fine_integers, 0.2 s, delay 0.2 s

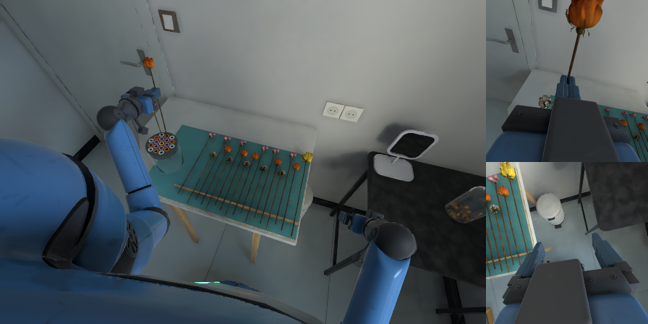R 459 -220 179, 53 0 -85, 0 -100 0, 94. L 597 572 350, 95 12 -27, 13 -99 -1, 4. Base. Head 22 54. Camera 98 27 833, 55 22 -81, 37 -93 0
45889,-21994,17923,30155,-56,8688,9400,59689,57204,34993,-24383,-1471,-18414,375,0,0,0,3827,9427

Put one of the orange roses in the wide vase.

45891,-21988,17922,30155,-55,8688,9400,58751,57113,29736,-24399,-1477,-18410,0,-18,3,1,3829,9427
